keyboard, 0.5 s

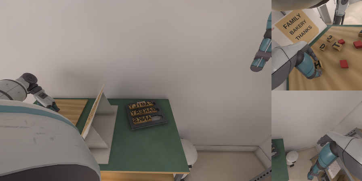R 325 120 302, 0 100 0, 75 0 66, 119, tips 21 -14 152, 30 130 154, 6 130 155. L -561 634 579, 3 100 -1, -94 3 35, 25, tips 21 -26 153, 22 -88 155, 9 -54 93. Base. Camera 1493, 0 60 80, 100 0 0

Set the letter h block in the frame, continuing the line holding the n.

L> f5 x19 thumb 1 -14 -3 index 2 16 -4 middle 1 1 -4
